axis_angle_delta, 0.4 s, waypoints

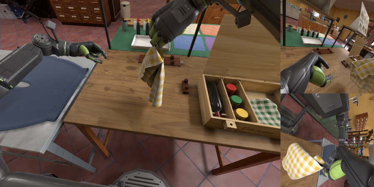R 458 11 334, 41 40 -82, -80 59 -11, 0, tips 13 31 123, 18 43 123, 6 45 62, -10 43 56, -22 42 51. L 550 250 206, -23 -85 -48, -97 26 0, 11, tips 15 -28 124, 15 -65 125, 6 -44 74, -10 -40 66, -21 -39 59. Base. Head 8 50. Camera 99 12 533, 63 9 -77, 14 -99 0

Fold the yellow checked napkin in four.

right position: -0.1 0.0 0.2; rotation: 0.18 0.18 0.97 0.3; thumb: 0.4 1.7 -0.5; index: 0.3 -1.4 -0.7; middle: 0.0 0.0 0.0; ring: -0.1 -0.1 0.0; little: 0.1 -0.1 0.0
left position: 0.0 0.0 0.0; rotation: -0.12 0.72 0.68 0.1; gripper: 1.1; thumb: 0.0 0.0 0.0; index: 0.0 0.0 0.0; middle: 0.0 0.0 -0.1; ring: 0.0 0.0 -0.1; little: 0.0 0.0 0.0
base: 0.0 0.0 0.0
head: 0.1 0.0
